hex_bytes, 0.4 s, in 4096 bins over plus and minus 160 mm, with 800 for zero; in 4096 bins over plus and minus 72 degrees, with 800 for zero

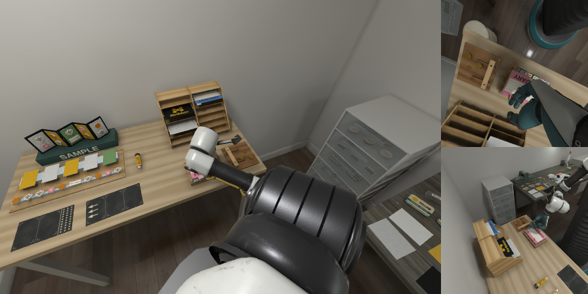R -48 578 514, -13 44 89, 8 90 -43, 12, tips 14 33 124, 23 60 125, 6 60 126, -10 40 65, -21 39 59. Base. Head -55 48. Camera 710, 0 74 67, 100 0 0

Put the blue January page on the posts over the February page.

8E2545B78800800800DFB80080080080080080080080080080080080F7FA7FD811800800800800800
